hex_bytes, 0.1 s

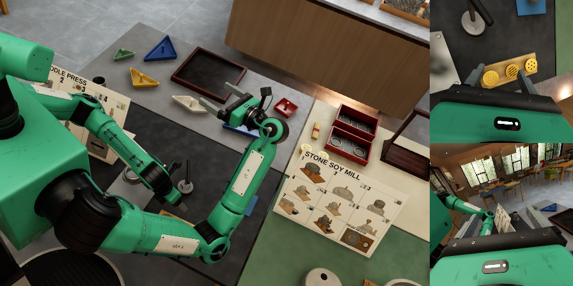R 134 763 819, -77 7 64, 64 9 76, 110. L 64 1211 705, 42 90 10, 66 -23 -71, 76. Base. Camera 1337, 13 76 63, 99 -17 0

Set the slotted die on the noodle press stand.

8008008008008008000007F786885381C7E08E74F2800800800
